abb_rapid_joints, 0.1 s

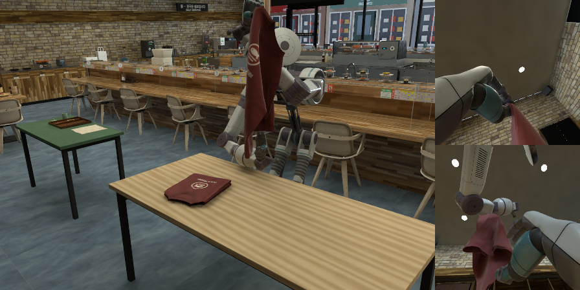R joints 50 22 -70 103 56 73 -47, 585 106 295, 85 33 40, -33 -26 91, 80, tips 22 8 153, 30 108 154, 6 108 154. L joints 118 15 -45 98 -55 -94 21, 705 183 1005, 47 88 0, -1 1 -100, 0, tips 20 -47 153, 30 -64 155, 8 -55 151. Torso joints 451. Base. Camera 2315 1165 909, -75 -59 -30, -61 79 -4
T_ROB_R: MoveAbsJ [50.1,22.2,-69.6,103.3,55.6,73.2,-46.9], vmax, fine, tool0;
T_ROB_R: g_MoveTo 80.2;
T_ROB_R: Set_thumb [21.7,7.6,153.2];
T_ROB_R: Set_index [29.8,108.3,154.5];
T_ROB_R: Set_middle [5.7,108.2,154.4];
T_ROB_L: MoveAbsJ [118.3,14.8,-45.3,97.9,-55.4,-94.0,20.6], vmax, fine, tool0;
T_ROB_L: g_MoveTo 0.0;
T_ROB_L: Set_thumb [19.7,-46.5,152.9];
T_ROB_L: Set_index [30.5,-63.8,155.3];
T_ROB_L: Set_middle [7.8,-54.8,150.6];
Set_torso [450.7];
Set_base [0.0,0.0,0.0];

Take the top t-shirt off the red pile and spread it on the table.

T_ROB_R: MoveAbsJ [51.6,20.9,-69.8,100.4,51.6,74.4,-48.2], vmax, fine, tool0;
T_ROB_R: g_MoveTo 80.9;
T_ROB_R: Set_thumb [21.7,7.7,153.3];
T_ROB_R: Set_index [30.6,109.0,154.7];
T_ROB_R: Set_middle [5.7,108.4,154.4];
T_ROB_L: MoveAbsJ [118.8,14.5,-45.0,97.2,-55.2,-93.4,20.7], vmax, fine, tool0;
T_ROB_L: g_MoveTo 0.5;
T_ROB_L: Set_thumb [25.8,-82.8,136.8];
T_ROB_L: Set_index [28.0,-36.0,142.3];
T_ROB_L: Set_middle [6.8,-51.0,147.8];
Set_base [0.1,0.0,0.0];
